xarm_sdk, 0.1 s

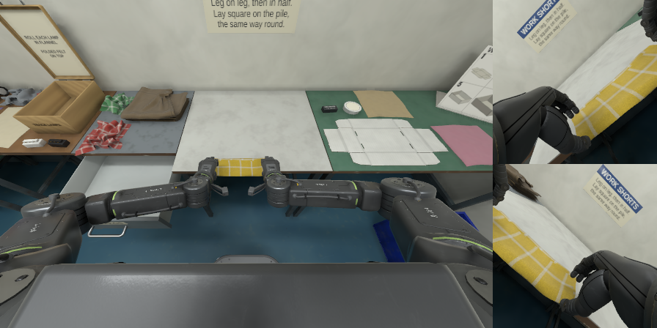R 474 -74 820, 36 2 -93, 93 4 36, 38, tips 13 15 104, 18 65 105, 3 66 105, -11 66 102, -23 68 92. L 473 125 820, 36 -2 -93, -93 3 -36, 39, tips 13 -13 104, 18 -65 105, 4 -65 106, -10 -66 102, -23 -67 92. Base. Head 0 56. Camera 124 0 1389, 56 0 -83, 0 -100 0
right.set_servo_cartesian([473.8, -74.0, 820.4, 159.1, -0.1, 92.6])
right.set_gripper_position(396)
right.move_thumb(12.5, 15.0, 104.4)
right.move_index(17.8, 64.6, 105.3)
right.move_middle(3.3, 65.7, 105.2)
right.move_ring(-10.7, 66.0, 101.9)
right.move_little(-23.3, 67.7, 91.9)
left.set_servo_cartesian([472.8, 124.9, 820.0, -159.1, -0.2, -92.0])
left.set_gripper_position(414)
left.move_thumb(12.7, -13.3, 104.2)
left.move_index(17.5, -64.9, 105.1)
left.move_middle(3.5, -65.5, 105.8)
left.move_ring(-10.2, -65.6, 101.9)
left.move_little(-23.0, -67.5, 91.7)
base.move(0.0, 0.0, 0.0)
head.move(-0.1, 56.0)

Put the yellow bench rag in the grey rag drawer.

right.set_servo_cartesian([461.0, -77.6, 811.2, 147.6, 0.1, 93.1])
right.set_gripper_position(418)
right.move_thumb(12.6, 13.0, 104.4)
right.move_index(17.8, 65.4, 105.3)
right.move_middle(3.2, 65.1, 105.0)
right.move_ring(-10.7, 65.8, 101.9)
right.move_little(-23.3, 67.1, 92.0)
left.set_servo_cartesian([458.9, 127.9, 810.6, -148.1, -0.3, -92.6])
left.set_gripper_position(416)
left.move_thumb(12.8, -12.9, 104.2)
left.move_index(17.5, -64.7, 105.1)
left.move_little(-23.2, -67.1, 91.7)
head.move(-0.3, 56.0)
